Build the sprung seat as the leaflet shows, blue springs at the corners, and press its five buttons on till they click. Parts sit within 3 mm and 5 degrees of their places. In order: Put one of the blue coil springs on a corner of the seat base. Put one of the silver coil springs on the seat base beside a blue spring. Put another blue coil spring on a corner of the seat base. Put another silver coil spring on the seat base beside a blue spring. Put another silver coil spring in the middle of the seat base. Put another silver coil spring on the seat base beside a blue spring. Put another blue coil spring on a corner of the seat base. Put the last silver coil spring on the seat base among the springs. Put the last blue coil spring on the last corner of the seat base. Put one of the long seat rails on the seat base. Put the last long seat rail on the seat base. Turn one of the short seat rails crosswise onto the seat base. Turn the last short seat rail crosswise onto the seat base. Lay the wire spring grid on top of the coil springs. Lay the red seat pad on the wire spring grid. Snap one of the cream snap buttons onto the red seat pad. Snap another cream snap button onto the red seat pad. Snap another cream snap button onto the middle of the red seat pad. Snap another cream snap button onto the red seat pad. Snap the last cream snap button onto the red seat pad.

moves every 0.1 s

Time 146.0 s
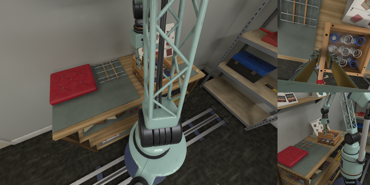C554 R503627403501600498588500547021e509445337 E442554

R502509497502500501500
R501512498
R500515499
R500516499
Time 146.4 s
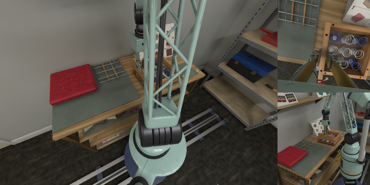C554 R504631402500600500588500547021e509447341 E442554

R500515500
R500511500
R500507500
R500504499
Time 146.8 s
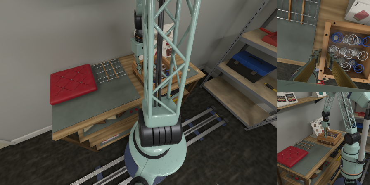C554 R504637402500600500588500547021e509449347 E442554

hold
hold
hold
R500500501
R500502500
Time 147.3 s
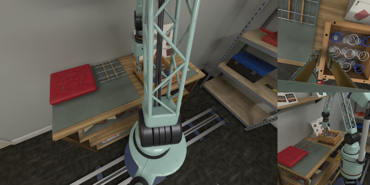C554 R504638402500600500588500547021e509449348 E442554

R500504500
R500504500
R500504500
R500504500
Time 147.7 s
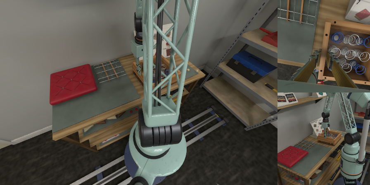C554 R504640402500600500588500547021e508450350 E442554

R500504500
R500504500
R500504500
R500504500
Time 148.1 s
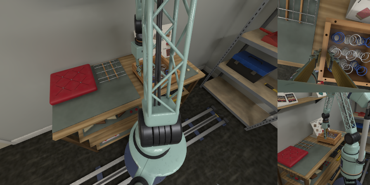C554 R504643402500600500588500547021e508451352 E442554

R500504499
R500504499
R500504500
R500504500
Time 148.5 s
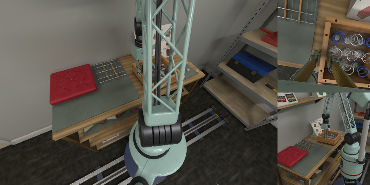C554 R504645402500600500588500547021e508452354 E442554

R500504500
R500503500
R500502500
hold
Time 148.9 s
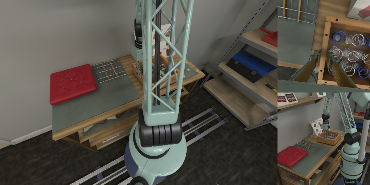C554 R504647402500600500588500547021e508453356 E442554

hold
R500499500
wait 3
R500500500500500500510
R500500500500500500508
hold
hold
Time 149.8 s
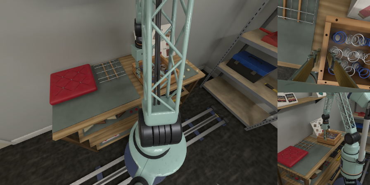C554 R504647402500600500588500547031e508453356 E442554

hold
hold
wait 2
R500497500
R500492500
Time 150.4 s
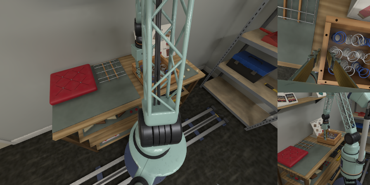C554 R504646402500600500588500547029e508453356 E442554

R498481501
R495473502500500500540
R484475506500501500540
R472485511500501500540
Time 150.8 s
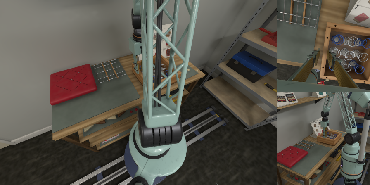C554 R501637403500600501588500547033e507449347 E442554

R460499517499501500540
R453508519499501501540
R448514521500501501540
R448514521500501501540
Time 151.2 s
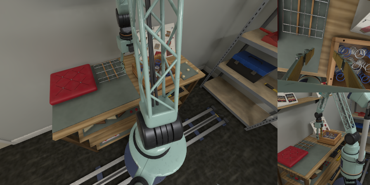C554 R479639412502600500589498545097e496453353 E442554

R447513521501501502540
R448514521501501503540
R448513520501501503540
R448514521501501503540
